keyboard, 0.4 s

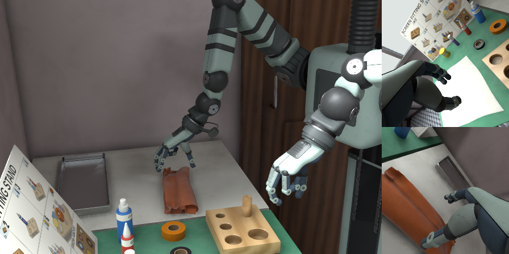R -56 564 1191, -1 100 1, -99 -1 -17, 81, tips 12 -10 103, 20 88 105, 6 89 105, -8 34 55. L 181 450 806, 1 100 0, 93 0 37, 36, tips 13 -15 104, 20 -64 106, 6 -64 105, -8 -34 55. Base. Camera 639, -1 35 94, 100 2 0

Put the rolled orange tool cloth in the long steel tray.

R> a1 f34 s2
